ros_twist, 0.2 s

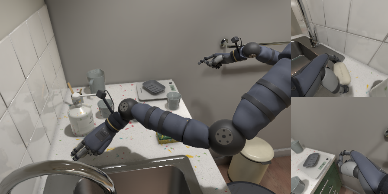R 499 -33 136, 32 63 -71, 89 -45 -1, 0, tips 33 78 95, 29 110 121, 5 40 64, -10 38 59, -22 38 55. L 541 672 65, 58 19 -79, 30 -95 0, 80, tips 15 -1 124, 24 -95 126, 7 -96 125, -10 -40 60, -21 -40 54. Camera 9 872 638, 60 -57 -57, -69 -72 -1

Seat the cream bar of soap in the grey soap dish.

right_twist: {linear: {x: 0.000, y: 0.000, z: 0.000}, angular: {x: 0.00, y: 0.00, z: 0.00}}
right_gripper: {position: 0.000}
right_thumb: {thumb_x: 0.000, thumb_y: 0.000, thumb_z: 0.000}
right_index: {index_x: 0.000, index_y: 0.000, index_z: 0.000}
right_middle: {middle_x: 0.000, middle_y: 0.000, middle_z: 0.000}
right_ring: {ring_x: 0.000, ring_y: 0.000, ring_z: 0.000}
right_little: {little_x: 0.000, little_y: 0.000, little_z: 0.000}
left_twist: {linear: {x: 0.002, y: -0.004, z: 0.216}, angular: {x: 0.00, y: 0.00, z: -0.33}}
left_gripper: {position: 0.065}
left_thumb: {thumb_x: 0.000, thumb_y: 0.000, thumb_z: 0.000}
left_index: {index_x: 0.000, index_y: 0.000, index_z: 0.000}
left_middle: {middle_x: 0.000, middle_y: 0.000, middle_z: 0.000}
left_ring: {ring_x: 0.000, ring_y: -0.005, ring_z: -0.008}
left_little: {little_x: 0.000, little_y: 0.000, little_z: 0.000}
